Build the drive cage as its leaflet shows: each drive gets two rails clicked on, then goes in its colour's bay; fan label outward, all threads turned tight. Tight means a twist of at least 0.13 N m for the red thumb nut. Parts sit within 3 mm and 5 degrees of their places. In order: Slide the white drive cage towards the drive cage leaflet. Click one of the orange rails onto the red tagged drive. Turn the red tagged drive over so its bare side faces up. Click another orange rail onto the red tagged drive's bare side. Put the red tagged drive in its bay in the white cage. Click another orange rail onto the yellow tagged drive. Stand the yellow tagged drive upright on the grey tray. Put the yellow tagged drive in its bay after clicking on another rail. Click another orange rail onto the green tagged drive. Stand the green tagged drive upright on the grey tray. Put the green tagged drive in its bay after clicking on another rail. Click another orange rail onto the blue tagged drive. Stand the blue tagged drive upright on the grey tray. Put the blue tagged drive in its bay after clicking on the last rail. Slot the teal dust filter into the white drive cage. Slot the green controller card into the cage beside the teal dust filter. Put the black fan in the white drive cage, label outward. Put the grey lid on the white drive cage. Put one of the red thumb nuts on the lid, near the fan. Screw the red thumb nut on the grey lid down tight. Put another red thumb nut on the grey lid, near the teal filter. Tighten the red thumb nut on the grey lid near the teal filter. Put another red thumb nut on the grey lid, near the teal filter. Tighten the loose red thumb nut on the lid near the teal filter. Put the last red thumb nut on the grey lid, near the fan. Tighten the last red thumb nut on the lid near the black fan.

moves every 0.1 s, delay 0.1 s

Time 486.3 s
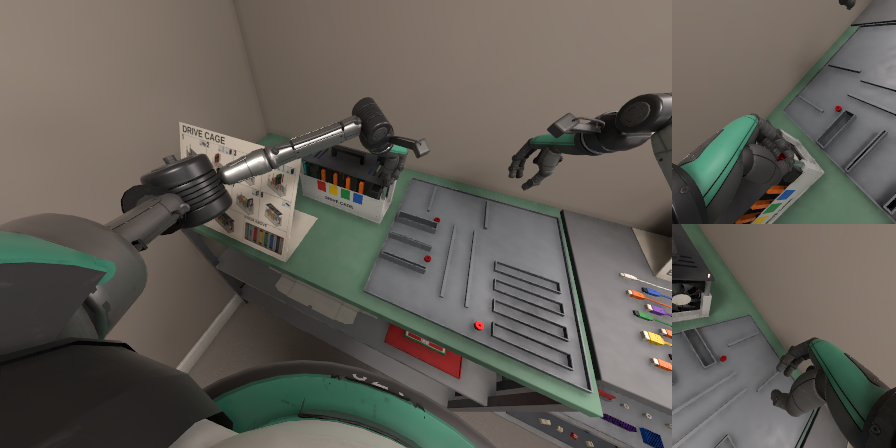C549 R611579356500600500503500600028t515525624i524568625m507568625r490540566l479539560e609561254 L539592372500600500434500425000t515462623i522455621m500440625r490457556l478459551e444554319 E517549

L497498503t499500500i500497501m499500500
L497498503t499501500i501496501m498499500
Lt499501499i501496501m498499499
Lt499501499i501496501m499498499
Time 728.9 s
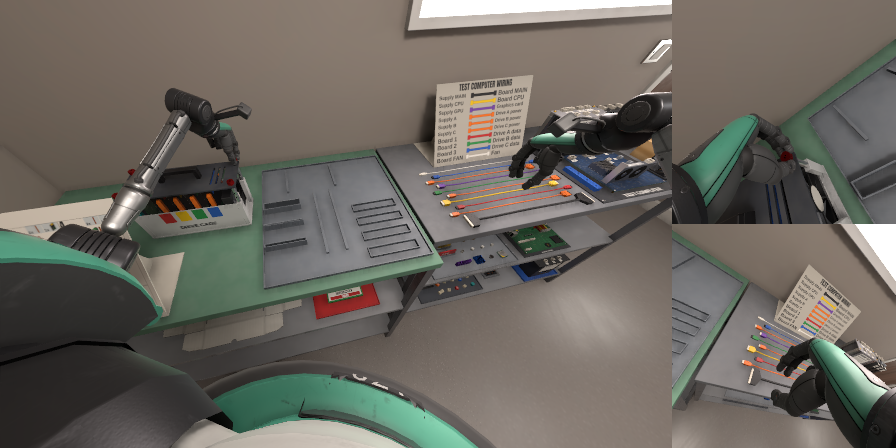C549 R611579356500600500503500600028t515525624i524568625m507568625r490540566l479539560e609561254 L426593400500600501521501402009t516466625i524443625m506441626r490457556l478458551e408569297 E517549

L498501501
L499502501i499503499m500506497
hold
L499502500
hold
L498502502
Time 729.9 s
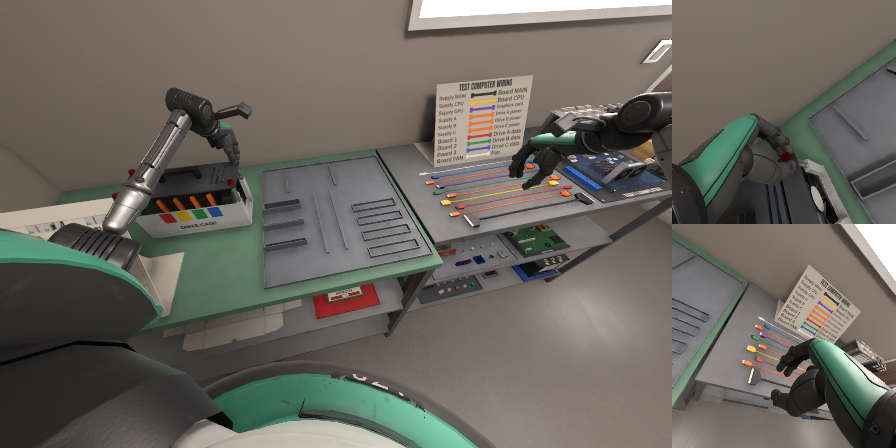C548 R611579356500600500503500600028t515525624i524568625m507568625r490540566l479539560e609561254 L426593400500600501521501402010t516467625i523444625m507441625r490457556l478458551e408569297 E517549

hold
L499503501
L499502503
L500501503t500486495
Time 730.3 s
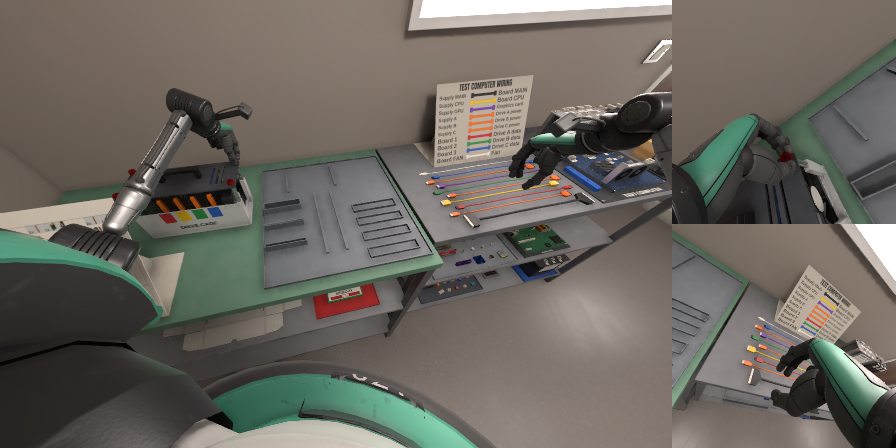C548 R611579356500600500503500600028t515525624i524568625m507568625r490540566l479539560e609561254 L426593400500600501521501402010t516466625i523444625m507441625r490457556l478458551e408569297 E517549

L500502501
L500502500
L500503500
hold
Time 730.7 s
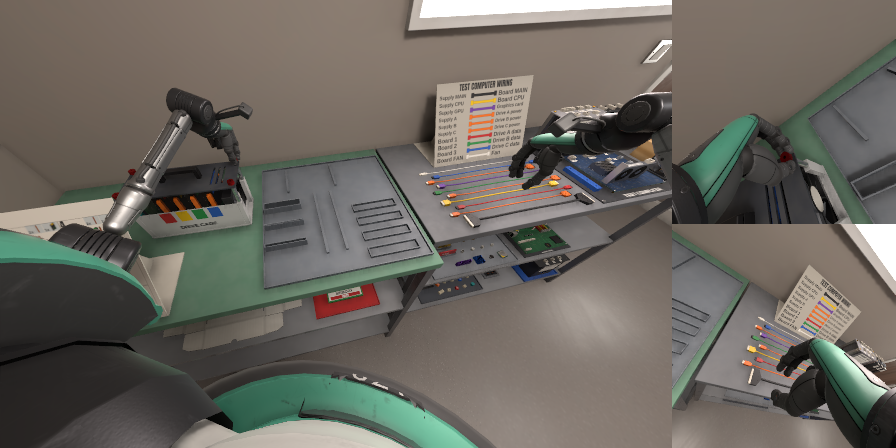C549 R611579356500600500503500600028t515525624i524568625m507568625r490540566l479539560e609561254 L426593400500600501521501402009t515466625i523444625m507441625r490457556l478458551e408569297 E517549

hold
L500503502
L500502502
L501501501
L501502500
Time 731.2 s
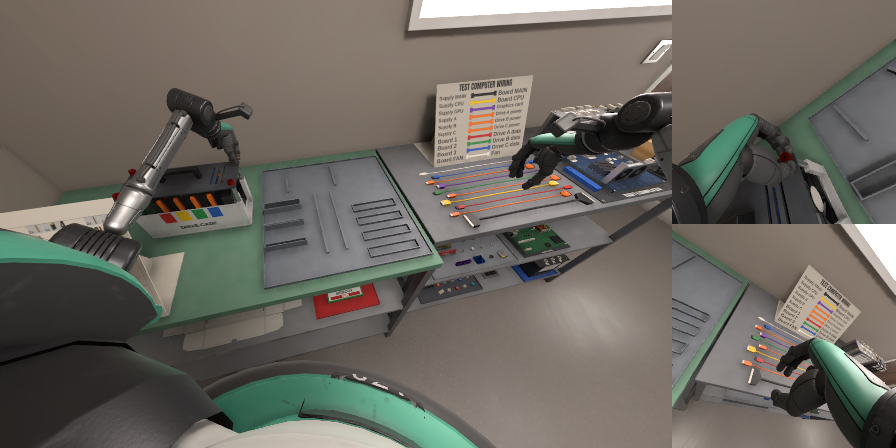C548 R611579356500600500503500600028t515525624i524568625m507568625r490540566l479539560e609561254 L426593400500600501522501402010t515467625i523444625m507441625r490457556l478458551e408569297 E517549

L500503500
hold
L500503501
L501502502
L502501501
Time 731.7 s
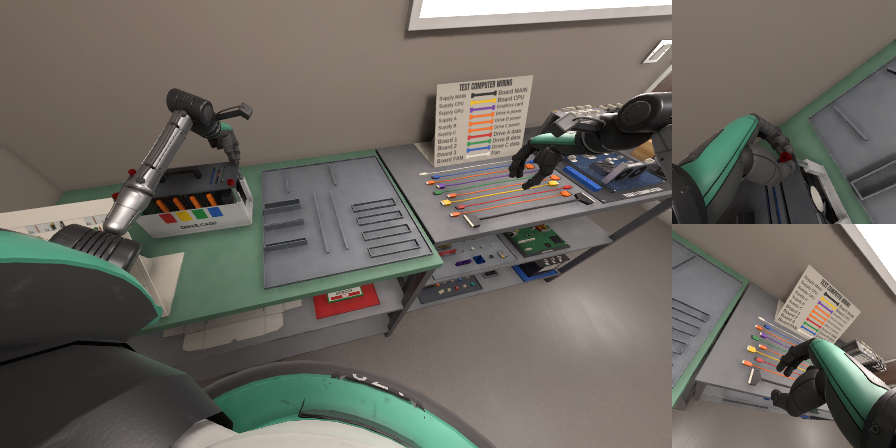C548 R611579356500600500503500600028t515525624i524568625m507568625r490540566l479539560e609561254 L426593400500600501522501402010t515466624i523444625m507440625r490457556l478458551e408569297 E517549

L501502500
hold
hold
L500501501499519500500
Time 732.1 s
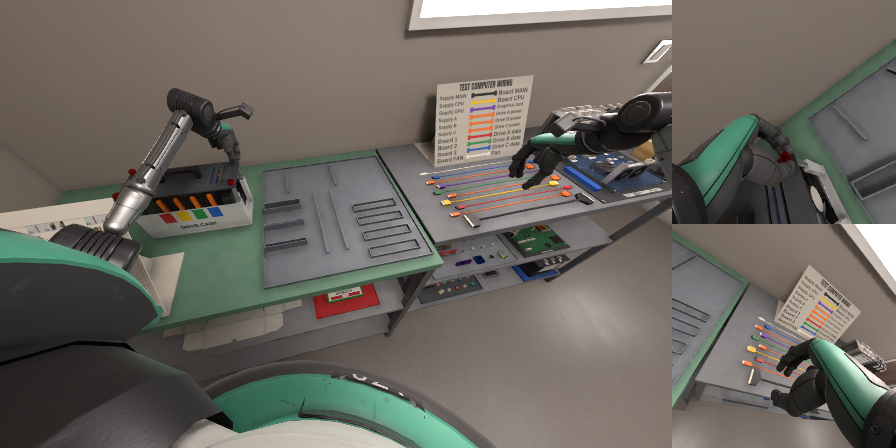C549 R611579356500600500503500600028t515525624i524568625m507568625r490540566l479539560e609561254 L426593400500600501522501402010t515466624i523444625m507440625r490457556l478458551e408569297 E517549

L499500501498538500500t502485496m499508497
L498500501499546500500
L498500501500547499500t500485495
L498501501500546499500
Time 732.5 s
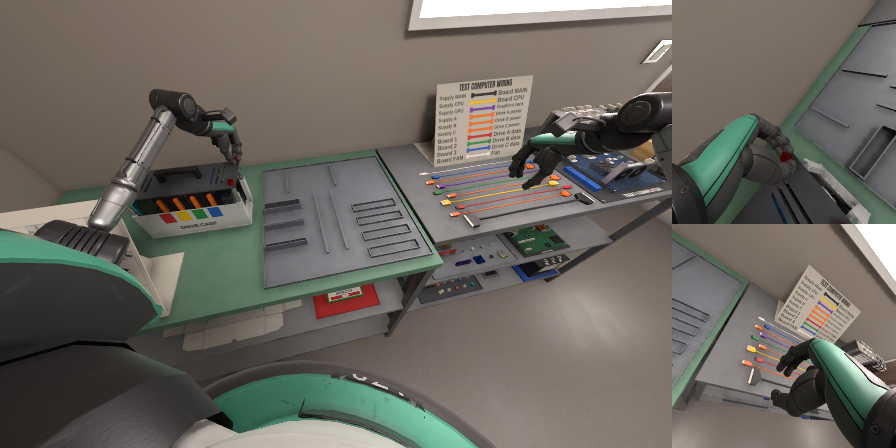C548 R611579356500600500503500600028t515525624i524568625m507568625r490540566l479539560e609561254 L426593400500600499477499403009t517466625i523443625m506441625r490457556l478458551e405566297 E517549

L498501501500546500500
L498501501500544500500t496485495i499505498
L498502502500541499500t496487496m500506498
L499501501500529499500t498494498i500502499m500503499
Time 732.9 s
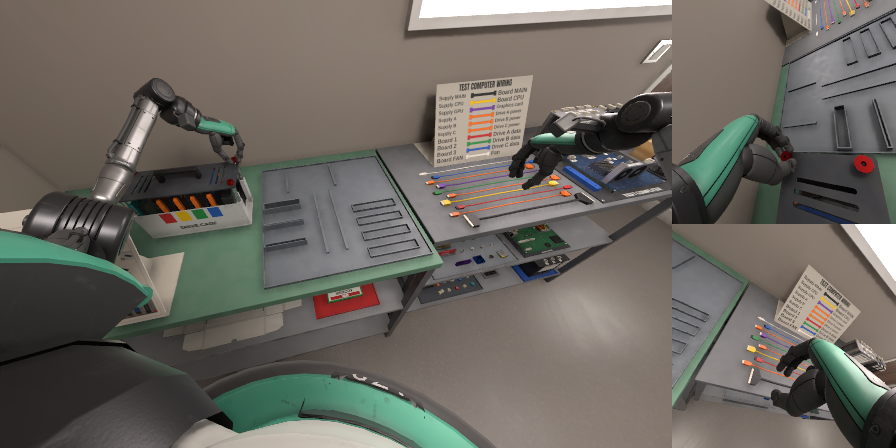C548 R611579356500600500503500600028t515525624i524568625m507568625r490540566l479539560e609561254 L426593400499600499421499439009t519465624i524442625m506441625r490457556l478458551e410558306 E517549

L500501501500514500500t500501500i500500501m500500499
Lt500501500i500499500m500499500
L499501501500500500500t500502500i500498500m500498500
Lt499502500i500498499m500497500
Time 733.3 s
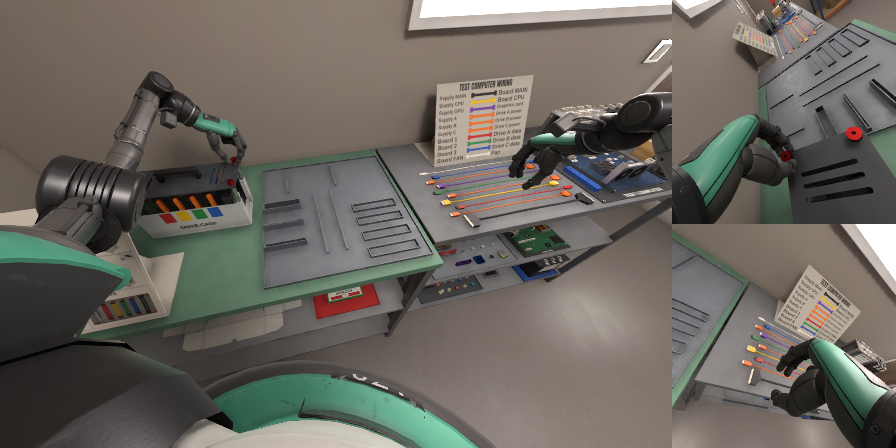C549 R611579356500600500503500600028t515525624i524568625m507568625r490540566l479539560e609561254 L426593400500600500407500463012t520467625i524441626m506440625r490457556l478458551e416550313 E517549

Lt499504500i499496500m500496500
Lt497507500i499493500m500494500r500502504l500502504
Lt496507500i500494500l500501503
Lt495506499i500497500r500502507l501502506
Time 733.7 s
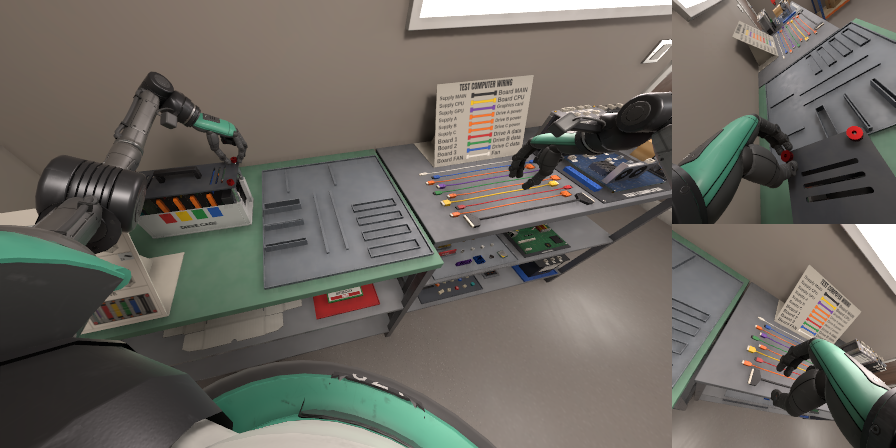C549 R611579356500600500503500600028t515525624i524568625m507568625r490540566l479539560e609561254 L426593400500600500408500462019t519470625i523436625m506436625r490458556l478459552e416550313 E517549

Ll501500503
Lr500500504l500500503
L500501500t500498500r500500502l500500502
Lr500500502
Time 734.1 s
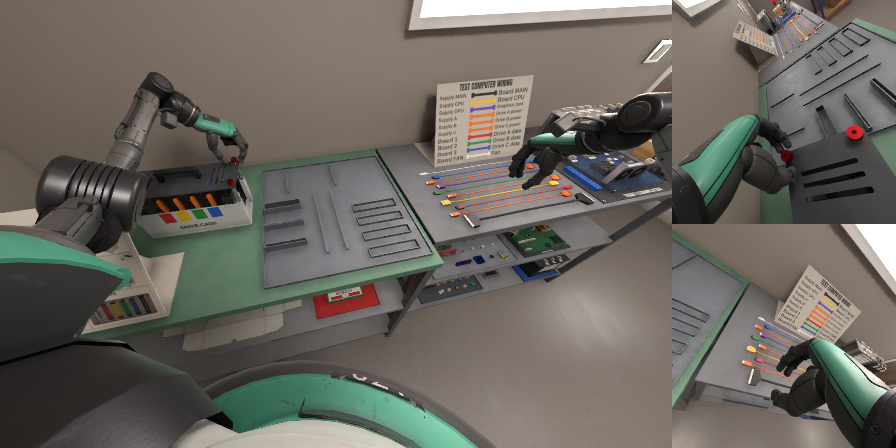C549 R611579356500600500503500600028t515525624i524568625m507568625r490540566l479539560e609561254 L426593400500600500408500462028t514476624i523433625m506433625r490459563l478460557e416550313 E517549

Lt501497501r500500502
Ll501500501
Lt501497501
L500501500500495500500
L501500500500481500500t502497500l500501501
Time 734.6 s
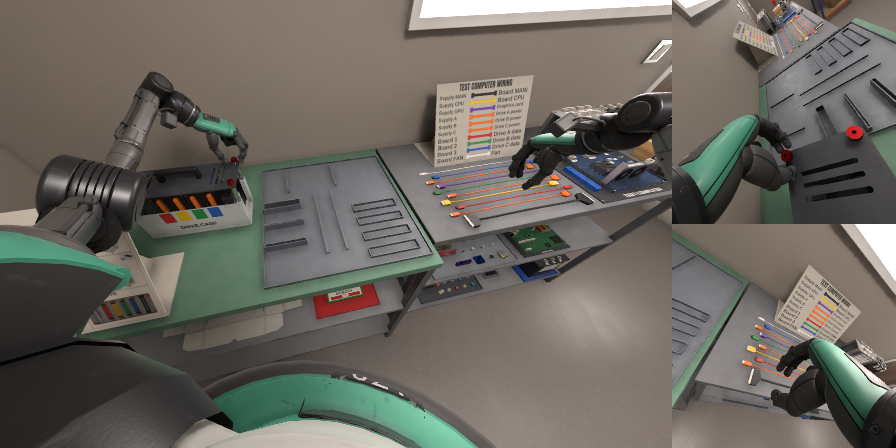C549 R611579356500600500503500600028t515525624i524568625m507568625r490540566l479539560e609561254 L426593400500600500408500462027t514474625i523433625m506433625r490459566l479460559e416550313 E517549

L502498500501468500500
L502497500501461500500
L501497500501454500500t500500499
L501498499501448500500t499501500
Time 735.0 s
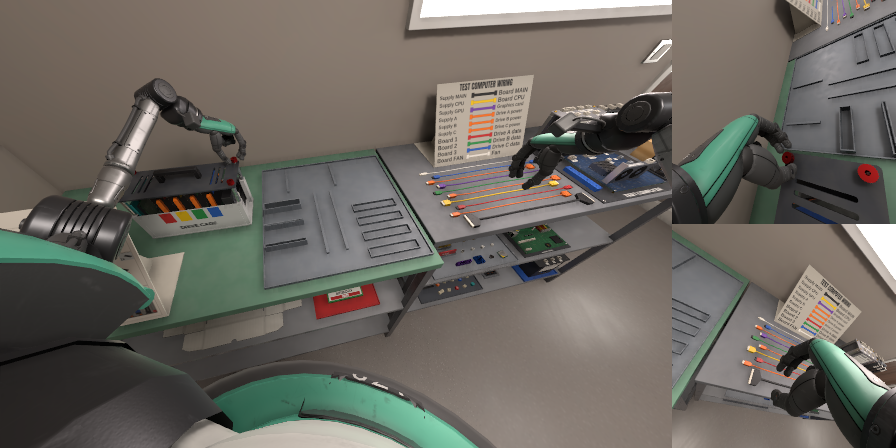C549 R611579356500600500503500600028t515525624i524568625m507568625r490540566l479539560e609561254 L426592400499600499438499422024t516472625i523433625m506433625r490459566l479461560e408560303 E517549

L501499499502445499500m501500500e495515484
L500500500502445499500
L500500501501443500500
L500500501500442500500
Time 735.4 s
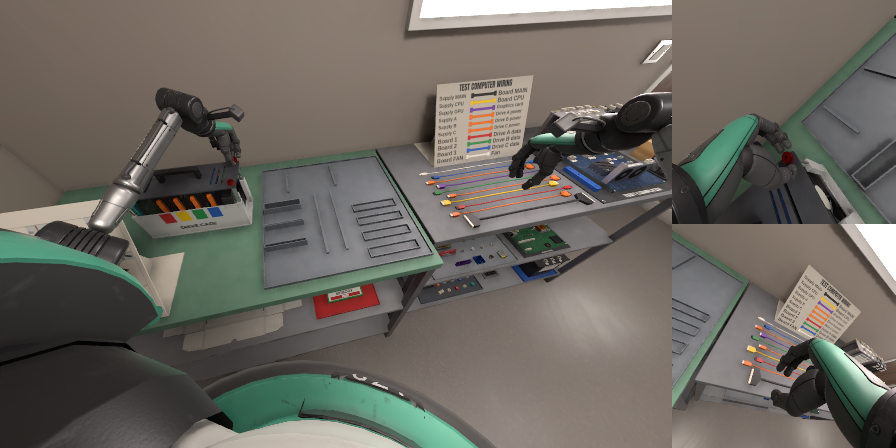C549 R611579356500600500503500600028t515525624i524568625m507568626r490540566l479539560e609561254 L426592400500600500504500400025t515473625i523433625m506433625r490459566l479461560e405566296 E517549

L500499501500441500500
L499500501500441500500
L500501500500441500500
L500502499499443501500m500501500
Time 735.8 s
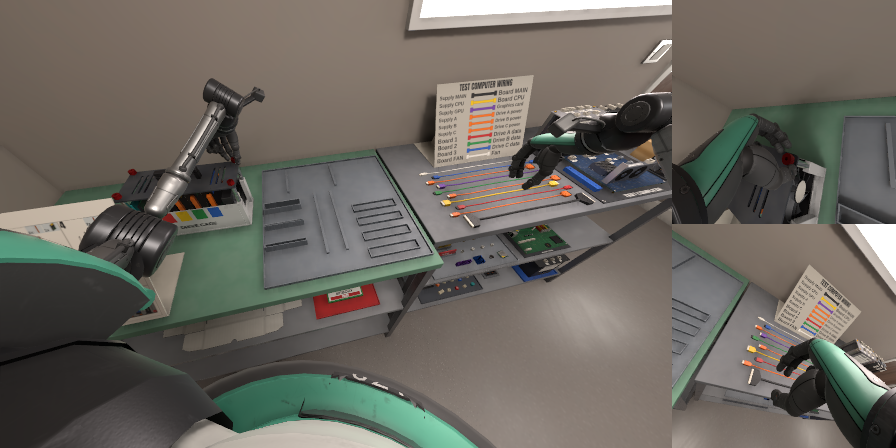C549 R611579356500600500503500600028t515525624i524568625m507568625r490540566l479539560e609561254 L425592400501600501586499449025t515473625i523433625m507433625r490459566l479461560e420568306 E517549

L501500499499463501500
L502499499499486501500
hold
hold
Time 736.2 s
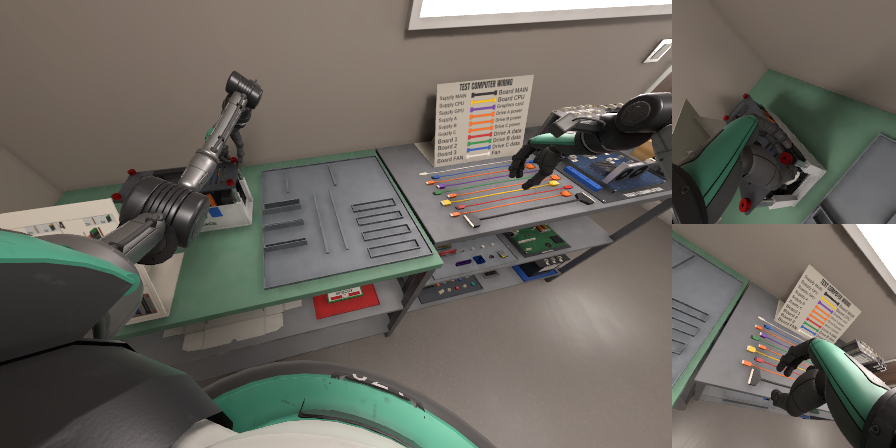C549 R611579356500600500503500600028t515525624i524568625m507568625r490540566l479539560e609561254 L425593400500600501600500491025t515473625i523433625m507434625r490459566l479461560e434561314 E517549

hold
hold
hold
hold
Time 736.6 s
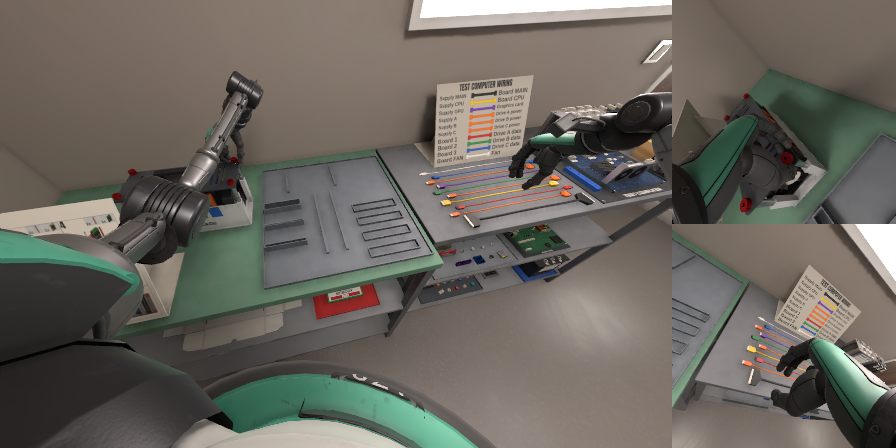C549 R611579356500600500503500600028t515525624i524568625m507568625r490540566l479539560e609561254 L425593400500600500600500491025t515473625i523433625m507434625r490459566l479461560e434561315 E517549

L500499499t500493500i500505500m500505500
L500499499500499500500
L500499499500500500500t500493500i500505500m500505500
Lt500499499i500505500m500505500
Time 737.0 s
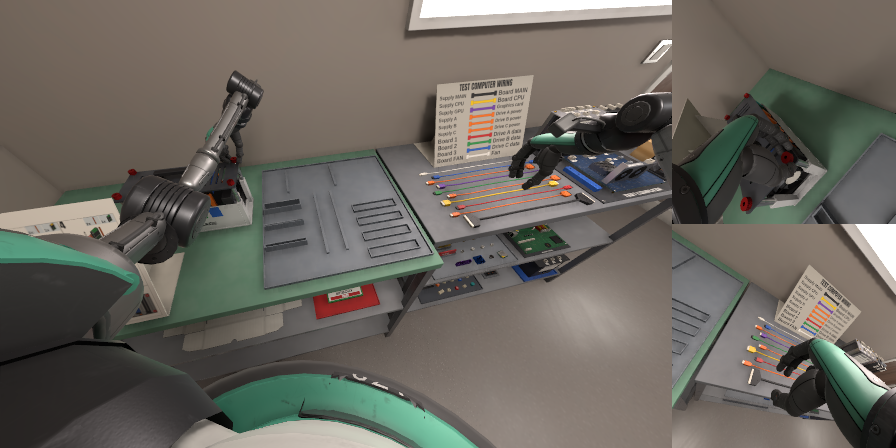C549 R611579356500600500503500600028t515525624i524568625m507568625r490540566l479539560e609561254 L426593400500600500600500491017t515469625i523437626m507437625r490459566l479461560e434561315 E517549

L499500500500501500500i500505500m500505500
L499500500500505500500i500505500m500503500
L500500500499525500500i500506500m499500500
L500500500499546500500i500501499m500502499e460520474
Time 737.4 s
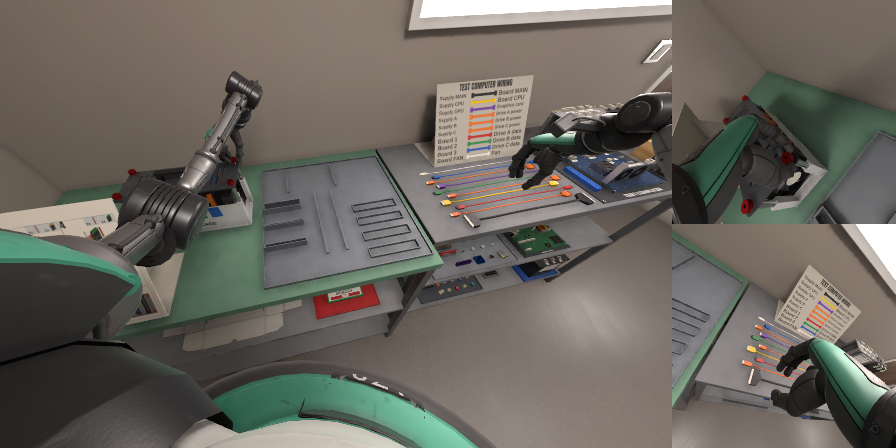C549 R611579356500600500503500600028t515525624i524568625m507568625r490540566l479539560e609561254 L426593400500600500599500487013t515470625i523442626m507442626r490459566l479461560e433562314 E517549

L501499499500556500500t500493498i500503498m500504498l500500499
L501499499500558500500t500488497i499504498m500506498r500500497l501500497
L501499499499559499500t500486496i499506498m499507497
L501498500499559499500m499507497r500500497l501499497
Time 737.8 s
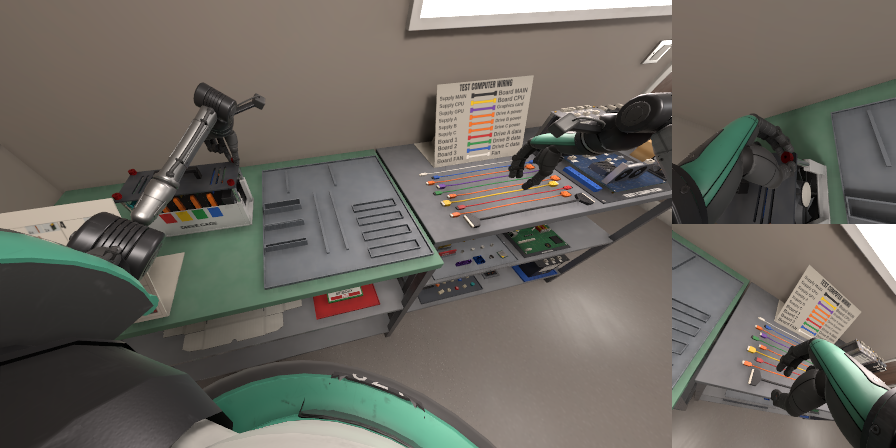C549 R611579356500600500503500600028t515525624i524568625m507568625r490540566l479539560e609561254 L426593400499600499563500422011t516468624i524443625m507442625r490459565l479461559e416569302 E517549

L501498500500558499500i498507498r500500497l501499497
L501498500500556499500
L501499500500555499500r500500497l500500498
L500499500500555498500t499490497m500506497l500500498
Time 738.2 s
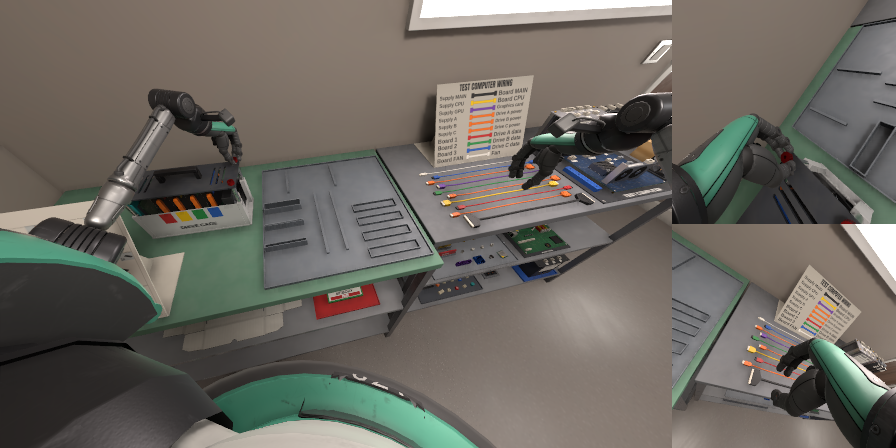C549 R611579356500600500503500600028t515525624i524568625m507568625r490540566l479539560e609561254 L426593400498600499471498404010t516467624i523443626m506442625r490460561l479460555e405565297 E517549

L500499500500550498500t500496499i500502499m500502499r500500499l500500499
L500499500500544499500t500500499i500499500m500499500r500500502l500500501
L500500500500539500500t500501500i500498500m500498500r500500502
L501499500500525500500t500501500i500498500m500497500
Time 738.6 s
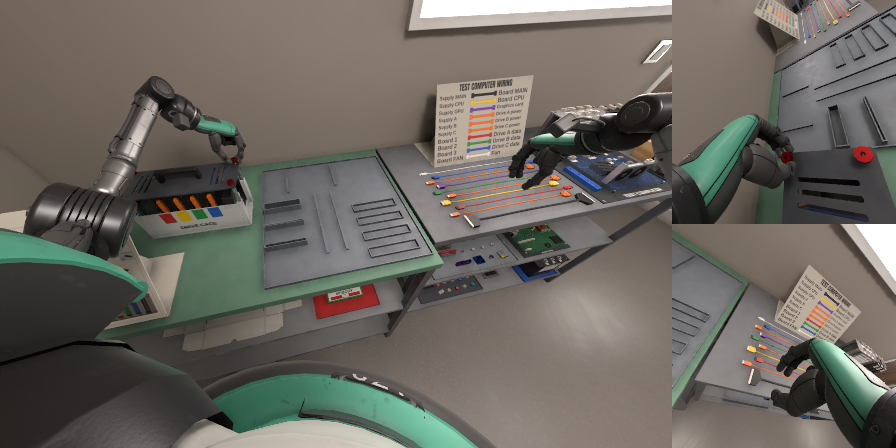C549 R611579356500600500503500600028t515525624i524568625m507568625r490540566l479539560e609561254 L426593400500600500415500448012t517469624i524442626m506442625r490460561l479460554e410557307 E517549

L501499500500507500500t499502500i500498500m500497500
L499499500500486501500t499503500i500495500m500495500
L499498500500468501500t498504500i500493500m500494500r500500502l500500502
L499498499501459500500l501501502
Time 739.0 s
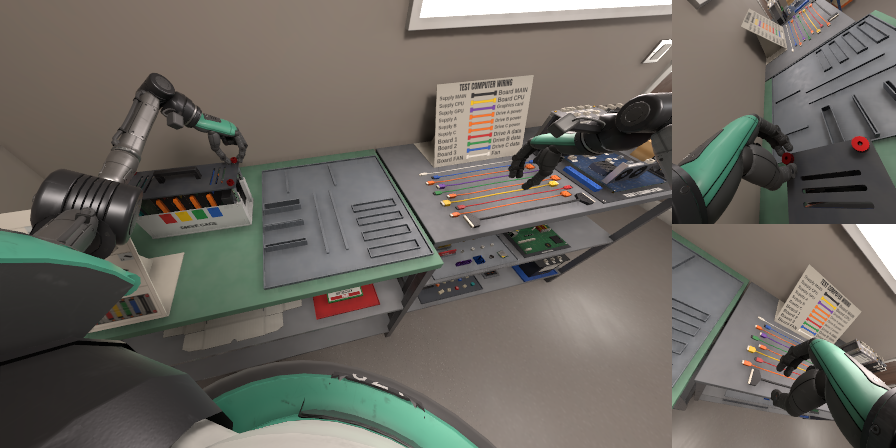C549 R611579356500600500503500600028t515525624i524568625m507568625r490540566l479539560e609561254 L426593400500600500412499453018t517472624i523439626m506439625r490460561l479460555e413554310 E517549

L500498499501453500500t499501500r500500503l501501503
L500499499501448500500t500499500l500500502
L501499500501445499500t500498500r500500502l500500502
L501499501501444499500
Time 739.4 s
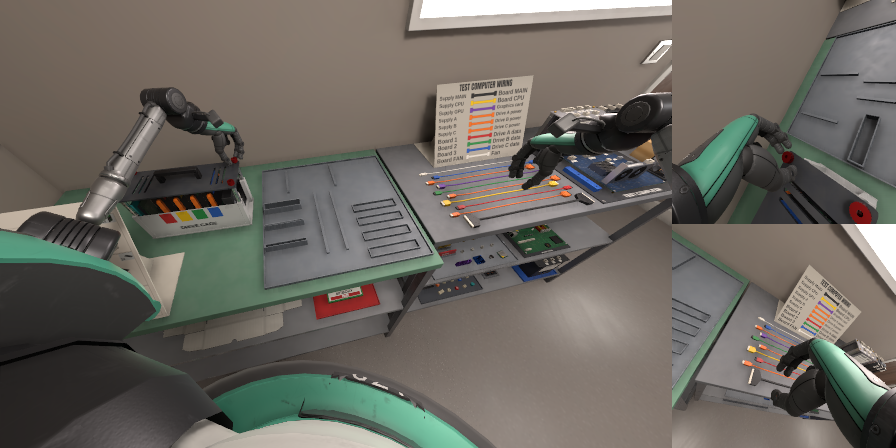C549 R611579356500600500503500600028t515525624i524568625m507568625r490540566l479539560e609561254 L426592400499600499473499404025t515474624i523434626m506434625r490460565l479461558e404563298 E517549

L500500501501443500500r500500501l500500501
L500500501501442500500t500497500i500503500m500502500
L500500500500441500500t500495500i500506500m500505500
L499500500499441500500t500495500i500506500
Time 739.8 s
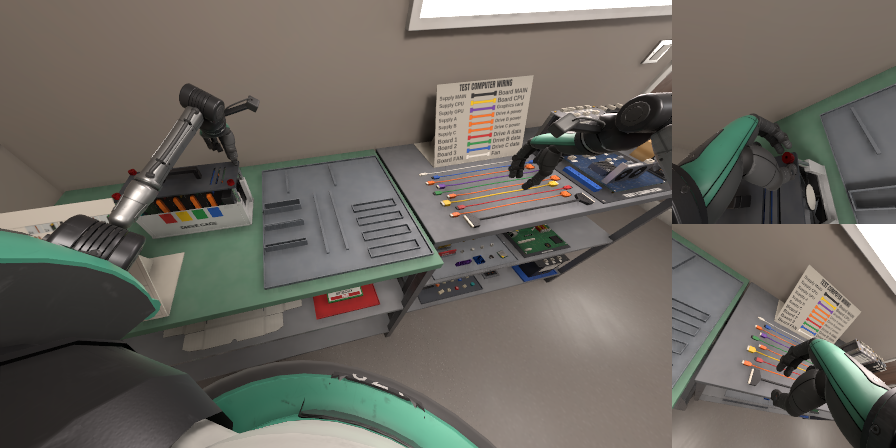C549 R611579356500600500503500600028t515525624i524568625m507568625r490540566l479539560e609561254 L426592400501600500555500417022t515472624i523435626m506435625r490460566l479461559e410567300 E517549

L500501500499441501500t500495500i500506500m500505500
L500502500499443501500t500500499i500506500m500505500
L501501499499463501500i500506500m500505500
L501500499499489501500t501500500i500507500m500505500
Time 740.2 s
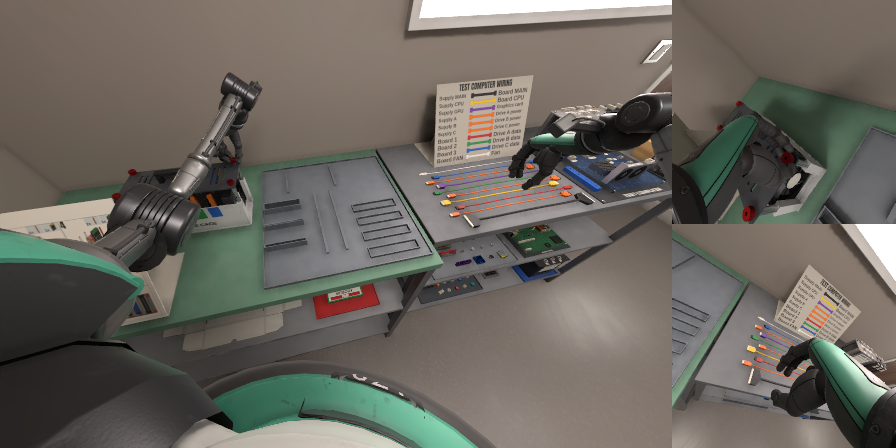C549 R611579356500600500503500600028t515525624i524568625m507568625r490540566l479539560e609561254 L425593400501600501598499478014t514470625i524441626m506440625r490460566l479461559e429563313 E517549

L500500500499520501500t501496500i500503499m500501499
L500500499499544500500t501491499i499504498m500503498r500500499l500500499
L501499499499556500500t501486496i498505497m500504497r500500497l501500497e452516469
L501499499499559500500t500486496i498507497m500505498
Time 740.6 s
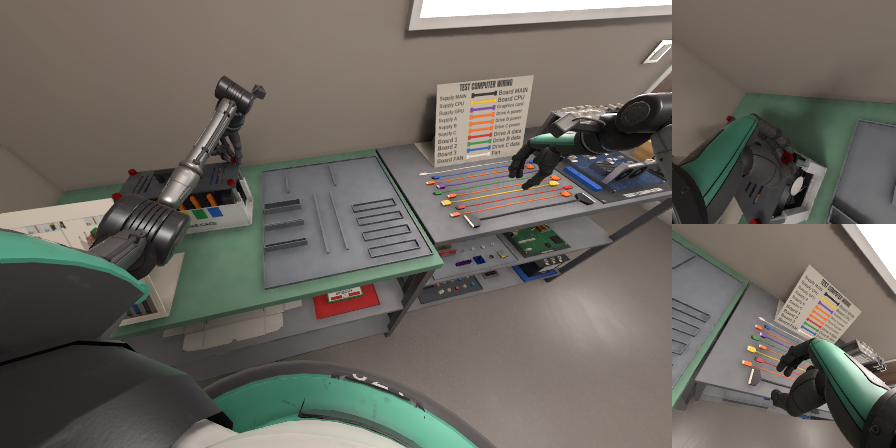C549 R611579356500600500503500600028t515525624i524568625m507568625r490540566l479539560e609561254 L426593400500600500586500449011t516469625i524444626m506442625r490460565l478461559e425566309 E517549

L501499499499559500500t499488496m500505498r500500497l501499497
L501499499500559499500r500500497l501499497
L501499499500558499500m500506497
L500498500500556499500r500500497l500500498
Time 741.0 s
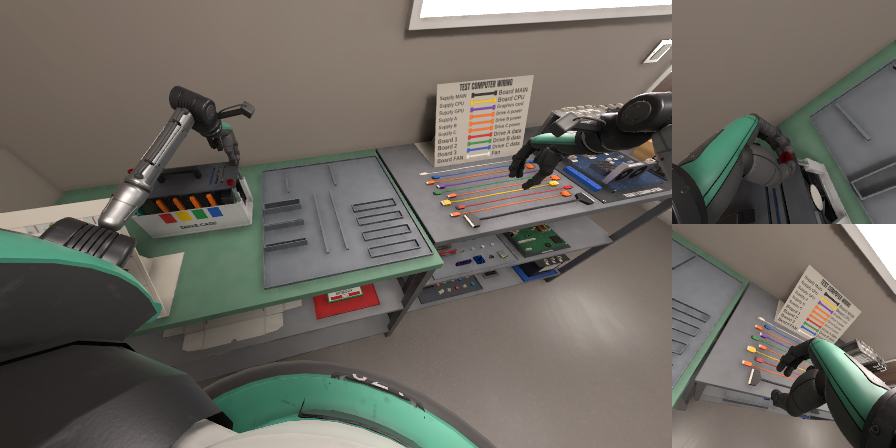C549 R611579356500600500503500600028t515525624i524568625m507568625r490540566l479539560e609561254 L426593400499600499525499403010t516467624i524444626m506442625r491460562l479460555e407567298 E517549

L500499500499555499500
L500499500499555499500r499499497l500500498
L500499500500551498500
L500499500500545498500
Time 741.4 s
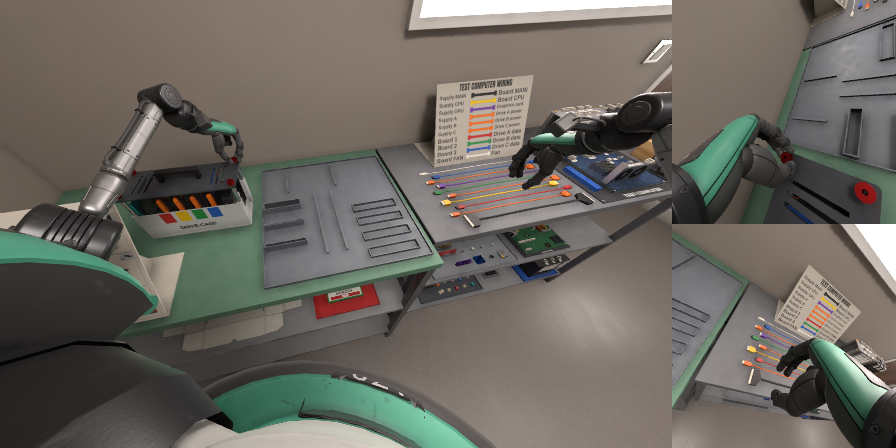C549 R611579356500600500503500600028t515525624i524568625m507568625r490540566l479539560e609561254 L426593400499600499437498422010t516468624i524444626m506442625r490459558l479460553e405561300 E517549

L500499501500540499500m500505498r500499498l500499499
L500499500500527499500
L501499500500511500500
hold
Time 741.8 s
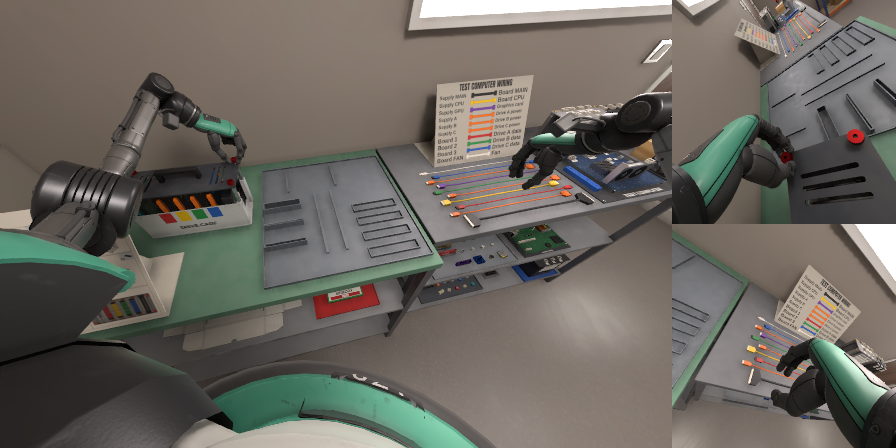C549 R611579356500600500503500600028t515525624i524568625m507568625r490540566l479539560e609561254 L426593400500600500408500461010t516468624i524444626m506443625r490458556l478459551e414552311 E517549

Lt498488496m500504498r500498499l500499499
Lt498490497i499505498m500503499r500499500
Lt499496499i500502499m500501499l500499500
L500499500500498499500t501500500i500499500m500499500r500501500l500501501
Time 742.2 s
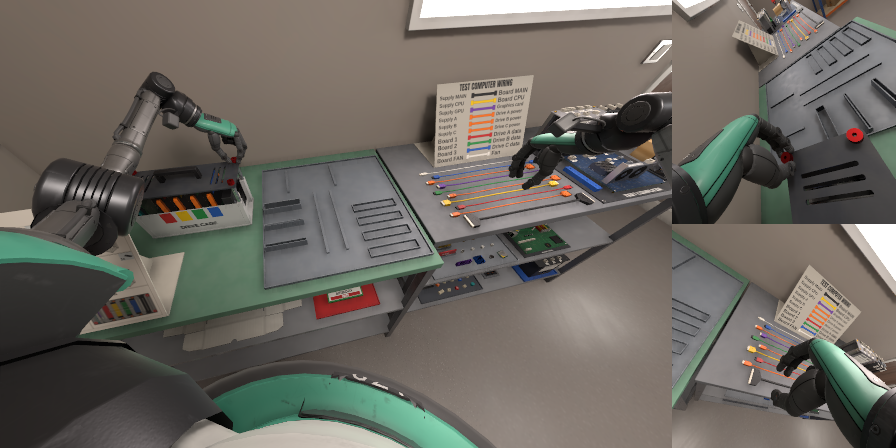C549 R611579356500600500503500600028t515525624i524568625m507568625r490540566l479539560e609561254 L427593400499600500408500462010t516468624i524444626m506443625r490457556l478458551e415551312 E517549

Lt500501500r500501500
Lt500501500i499498500m500498500
L500499501500487501500t500502500i500498500m500498500
L500498501500470501500t500504500i500495500m500495500r500500501
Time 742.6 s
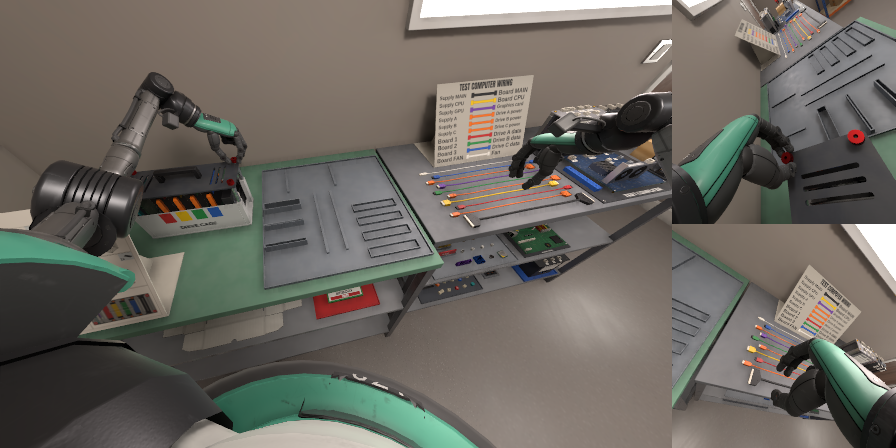C549 R611579356500600500503500600028t515525624i524568625m507568625r490540566l479539560e609561254 L426593400500600500409500458014t516471625i524442626m506441625r490458556l478459551e414551311 E517549

L500498499500461500500t499505500i500492500m500494501r500501502l501501504
L500498498501454499500r500501506l501501503e480522471
L501499499501448499500t499500500m500497500r500501505l501501506e491523476
L501499500501445500500t499498500
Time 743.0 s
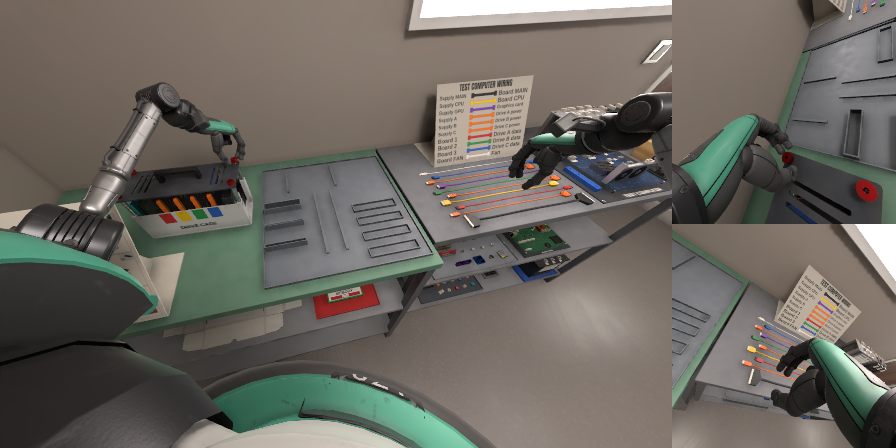C549 R611579356500600500503500600028t515525624i524568625m507568625r490540566l479539560e609561254 L426592400499600499452499412026t516475625i524434626m506435626r490460560l479460555e405561300 E517549

L501500501501444500500r500500502l500500504
L500500501501443500500r500500502l500500502
L500500500500442500500t500497500i500503500m500501500r500500504
L499499500500441500500t500494500i500506500m500505500
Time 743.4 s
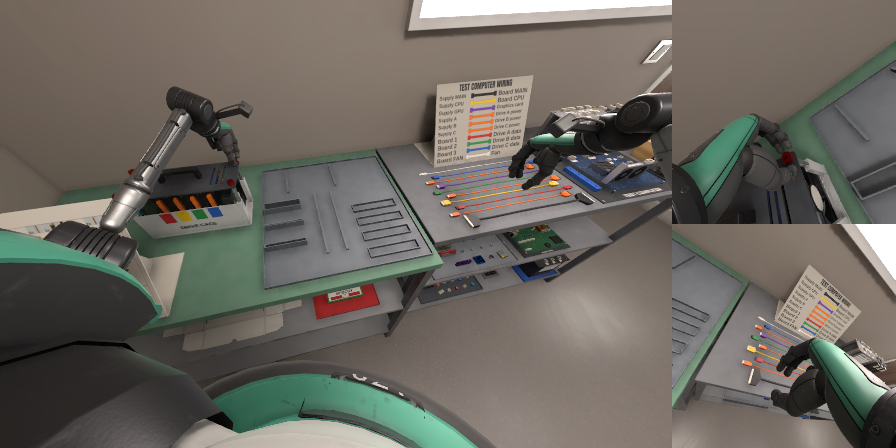C549 R611579356500600500503500600028t515525624i524568625m507568625r490540566l479539560e609561254 L426593400500600500524500403025t515473625i524434626m506434625r490460563l478461559e408568297 E517549

L500500501500441500500i500506500
L500501500499441501500t500495500i500506500m500505500
L501501500499443501500t500500499i500506499m500505500
L501501500499461501500t501500499i500506499m500505500
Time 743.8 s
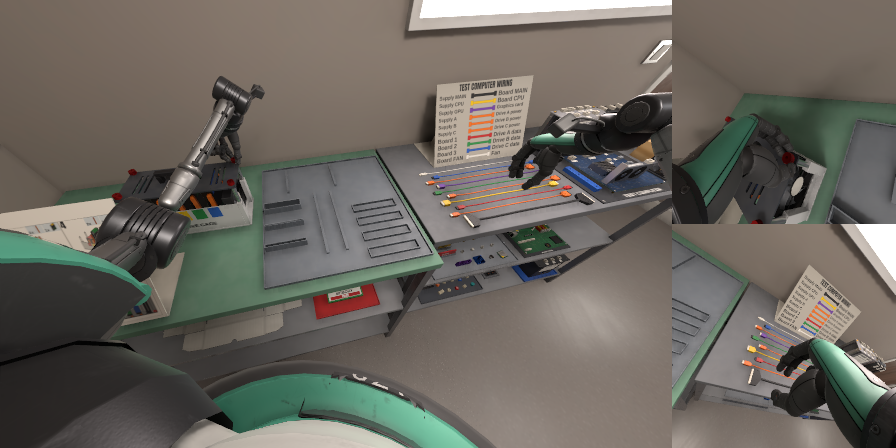C549 R611579356500600500503500600028t515525624i524568625m507568625r490540566l479539560e609561254 L425593400501600501594499467015t514470625i524441626m506440625r490460566l479461559e425567309 E517549

L501500500499486501500i500506500m500505500
L500500499499517501500t501495499i499501499m500501499
L501500499499543500500t501490498i499503498m500503498r500500498l500500499
L501499499499555500500t501485496i499504497m500504497r500500497l501500497e454518470
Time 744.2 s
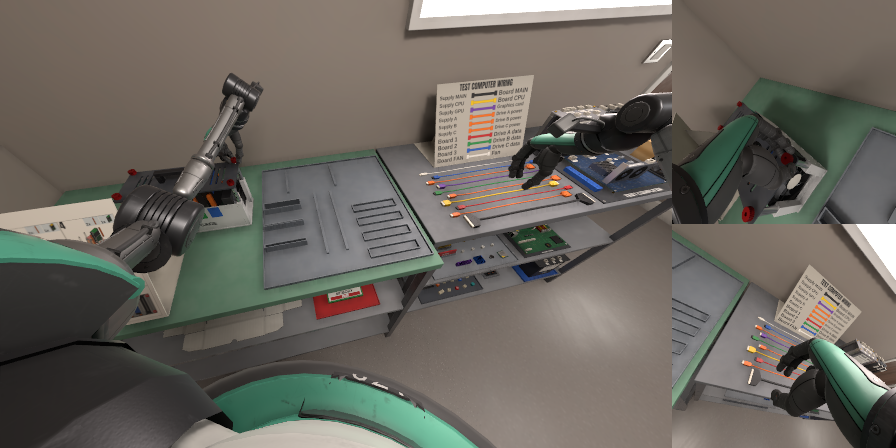C549 R611579356500600500503500600028t515525624i524568625m507568625r490540566l479539560e609561254 L425593400500600500595500469012t515470624i524444626m506442625r490460566l479461559e431564312 E517549

L501499499499558500500i499506498
L501499499499559500500m499505498r500500497
L501498500500559500500t499489497m499506497r500500497l500500498
L501498500500558499500l500500498
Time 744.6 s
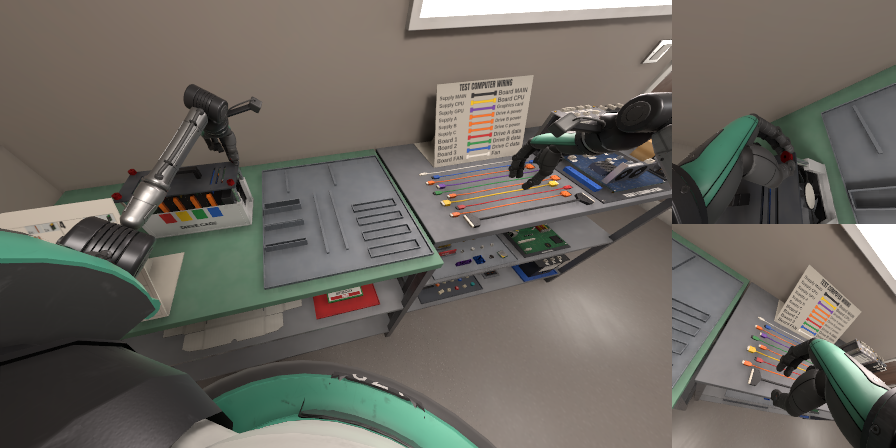C549 R611579356500600500503500600028t515525624i524568625m507568625r490540566l479539560e609561254 L426593400499600499538499408009t516467624i524443625m506441625r491460563l479461556e413569300 E517549

L500498500500557499500r499500497l500500498
L500499500500556499500r499500497l500499498
L500499500499555499500m500506498l500500498
L500499501499552499500t500495499i499502499m500503499r501500500l501500500
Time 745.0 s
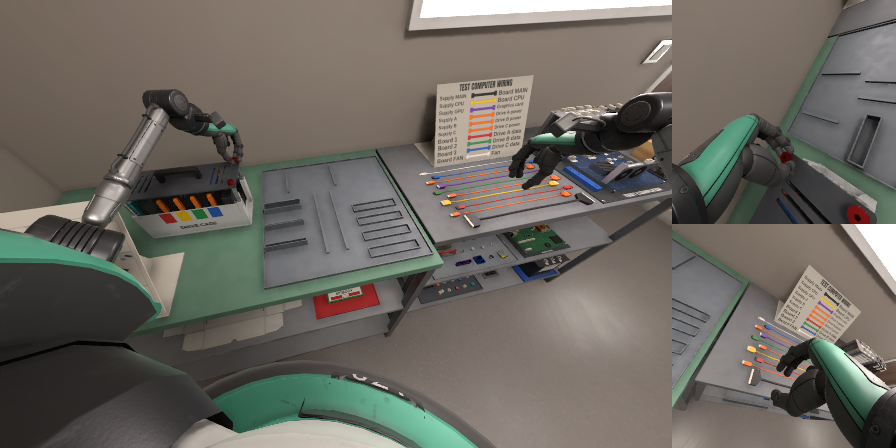C549 R611579356500600500503500600028t515525624i524568625m507568625r490540566l479539560e609561254 L426593400498600499455499410009t515467624i524444625m506442625r490460559l479460554e405564297 E517549

L500499501500546498500t500499500i500499500m500499500r501500502l500500501
L500500501500541498500t500501500i500499500l500500502
L501499500500528499500t499501499i500498500m500497500l500500501
L501499500t498502500i500498500m500497500
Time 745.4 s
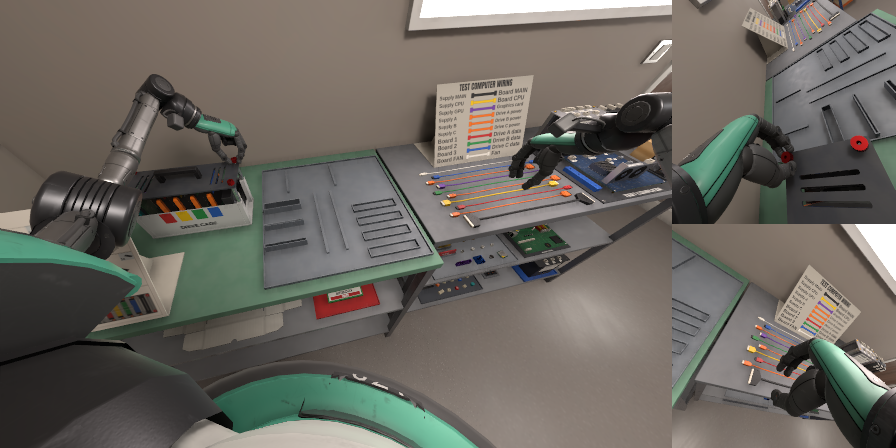C549 R611579356500600500503500600028t515525624i524568625m507568625r490540566l479539560e609561254 L426593400500600500410500457013t517469625i524442625m506441625r491460561l478460555e413554310 E517549

L500499500499490500500t498502499i500497500m500496500
L500498500500471500500t498504500i500492500m500495500r499500502l500500502
L500497500501461500500t499504500l500501502
L500498499501454500500t500502500l501501503
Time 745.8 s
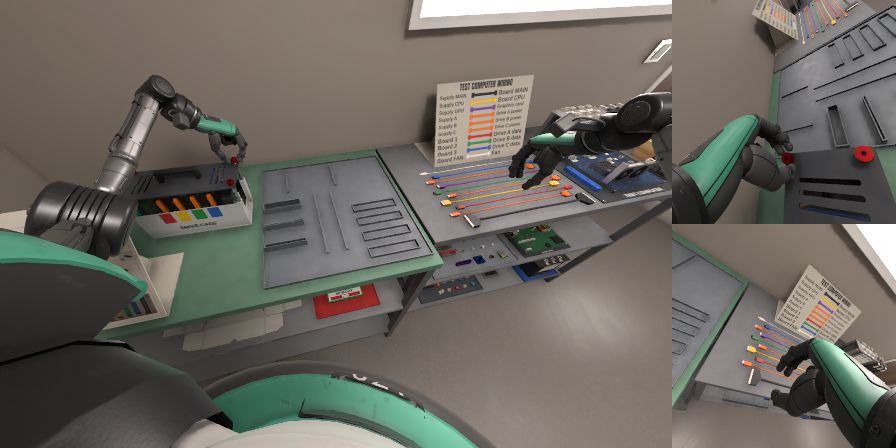C549 R611579356500600500503500600028t515525624i524568625m507568626r490540566l479539560e609561254 L426593400499600500423499437022t515473624i524437625m506436625r490460562l479460556e411557307 E517549

L500499499501448499500t500499500r500500502
L501499500501446499500m501499500r500500502l500500502
L501499501501445499500r500500502
L500500500500443500500r500500502l500500501
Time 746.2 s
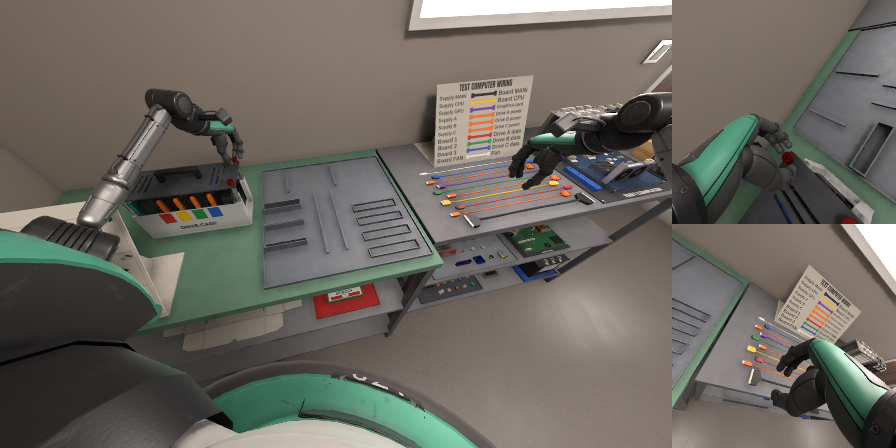C549 R611579356500600500503500600028t515525624i524568625m507568625r490540566l479539560e609561254 L426592400500600500479500402024t515473624i524434625m506434625r490460564l479461558e403564297 E517549

L500500500500442500500i500501500l500500501
L500499501500441500500t500496500i500505500m500504500
L500500501500440501500
L500500500500440501500t500496500i500505500m500504500
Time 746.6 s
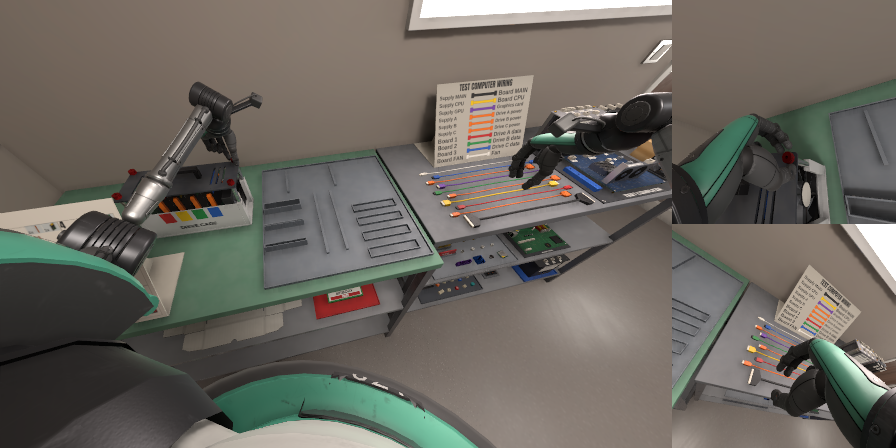C549 R611579356500600500503500600028t515525624i524568625m507568625r490540566l479539560e609561254 L425592400501600500569499428020t515471624i524436625m507435625r490460566l478461559e413567302 E517549

L501501500500442501500t500501500i500505500m500504500
L502501499499459501500i500505500m500504500
Li500505500m500504500
L500499499499514500500i500505500m500504500
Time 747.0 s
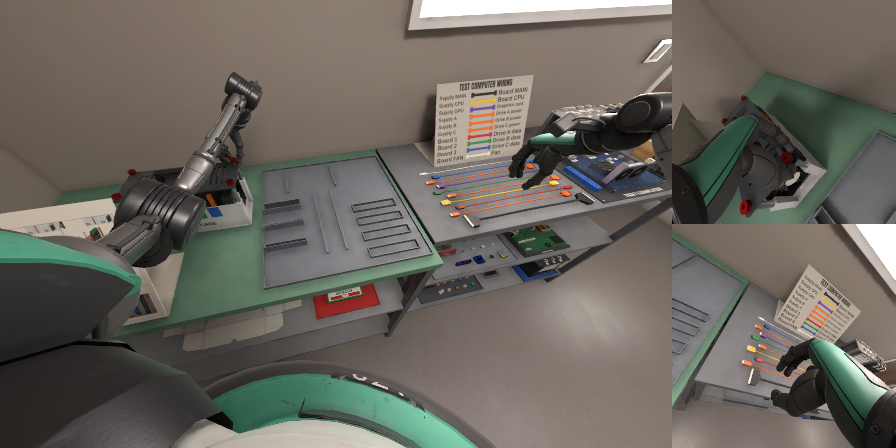C549 R611579356500600500503500600028t515525624i524568625m507568625r490540566l479539560e608561254 L425593400500600501599500489015t515471624i524442625m507440625r490460566l478461559e432562314 E517549

L500499500499541500500t501497500i499501500m500501500
L500499499499554500500t501493499i499502499m499502499r500499499l501500499
L502499499499558500500t501488497i498504498m499503498r500500497l501500497e453510469
L502499500499559500500t500488496i499507497m499505497
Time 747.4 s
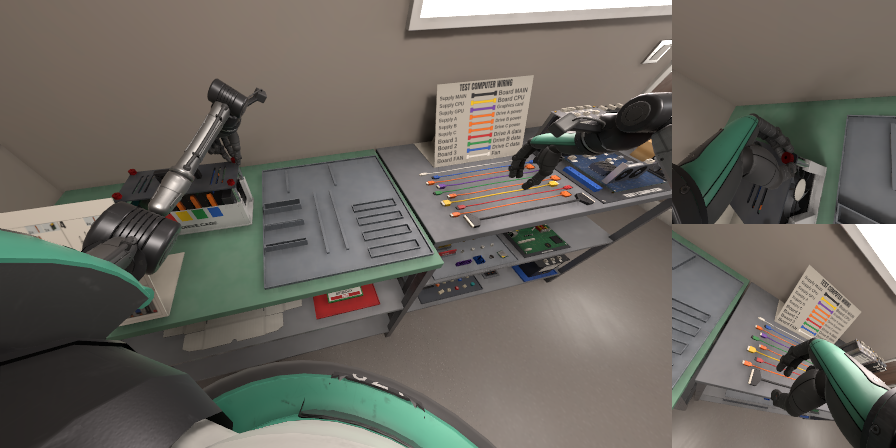C549 R611579356500600500503500600028t515525624i524568625m507568626r490540566l479539560e609561254 L426593400500600500575500434012t516469624i524442626m506442625r490460565l479461559e421567307 E517549

L501499500499559499500t499488497i498509497m500506498r500500497
L501498500500558499500t499490497m500506498r500500497l501499497
L501498499500557499500
L501499499500556499500t500489497r500500497
